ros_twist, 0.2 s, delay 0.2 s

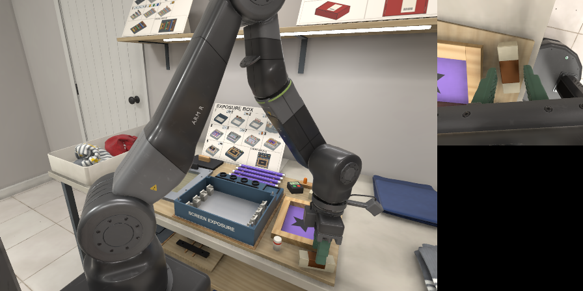R 341 -322 858, 0 0 -100, -96 -28 0, 37. Base. Camera -158 -326 1286, 82 46 -34, 49 -87 0

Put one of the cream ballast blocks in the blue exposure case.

twist: {linear: {x: 0.003, y: -0.001, z: -0.055}, angular: {x: 0.00, y: 0.00, z: 0.00}}
gripper: {position: 0.037}
cmd_vel: {linear: {x: 0.000, y: 0.000}, angular: {z: 0.00}}
